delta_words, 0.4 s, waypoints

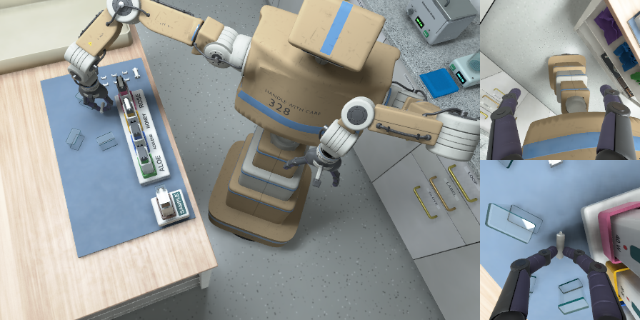R -400 1212 713, 0 100 0, 100 0 0, 6, tips 0 -12 146, 0 11 146. L 300 959 378, 0 100 0, -95 0 32, 126, tips 0 75 146, 0 -74 147. Base. Camera 1269, 9 91 40, 100 -10 0

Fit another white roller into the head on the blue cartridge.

R right 62 up 107 near 94 ccw 12 close 6t500513494i500481491 L right 0 B500500500
